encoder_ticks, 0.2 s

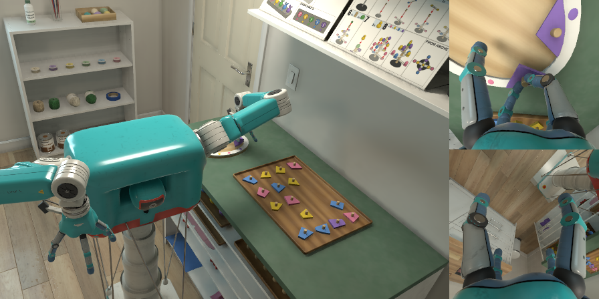R joints 115 78 -77 117 125 -98 -24, 341 -245 323, 0 0 -100, 0 100 0, 126, tips 0 -73 123, 72 0 123, 0 72 123, -72 0 123. L joints 137 113 69 94 77 64 -37, -272 597 60, -1 0 -100, -81 58 1, 6, tips 0 9 123, 76 0 122, 0 -10 123, -85 0 117. Torso joints 447. Base. Camera 1044 -318 1094, -69 44 -57, 48 87 9
3356,2931,1174,3384,3474,938,1780,126,0,-73,123,72,0,123,0,72,123,-72,0,123,3610,3336,2830,3114,2929,2771,1625,6,0,9,123,76,0,122,0,-10,123,-85,0,117,447,0,0,2048

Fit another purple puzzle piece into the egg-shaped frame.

3356,2931,1174,3384,3474,938,1781,126,0,-73,123,72,0,123,0,72,123,-72,0,123,3613,3343,2833,3109,2933,2763,1624,0,0,-3,116,76,0,121,0,7,112,-86,0,117,447,0,0,2048
